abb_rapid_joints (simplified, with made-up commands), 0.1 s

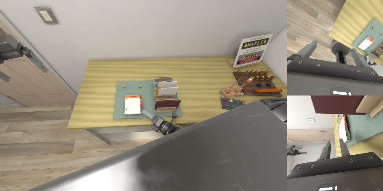R joints -7 39 -71 127 46 -10 -99, 350 -121 873, 87 46 -16, -2 -29 -96, 28. L joints 132 31 -123 100 -75 33 153, 525 277 1162, 0 0 -100, 0 -100 0, 110. Torso joints 772. Base. Head -20 57. Camera 115 -24 1454, 51 -19 -84, -34 -94 0
T_ROB_R: MoveAbsJ [-7.5,39.3,-70.9,126.6,46.2,-10.3,-99.1], v10, fine, tool0;
T_ROB_R: g_MoveTo 28.3;
T_ROB_L: MoveAbsJ [131.7,30.8,-123.2,100.0,-74.7,32.8,153.2], v10, fine, tool0;
T_ROB_L: g_MoveTo 110.0;
Set_torso [772.1];
Set_base [0.0,0.0,0.0];
Set_head [-20.1,57.4];

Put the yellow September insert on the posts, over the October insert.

T_ROB_R: MoveAbsJ [-7.1,47.2,-71.6,131.4,43.1,-7.2,-103.2], v400, fine, tool0;
T_ROB_L: MoveAbsJ [131.7,30.8,-123.2,100.1,-74.7,32.8,153.3], v10, fine, tool0;
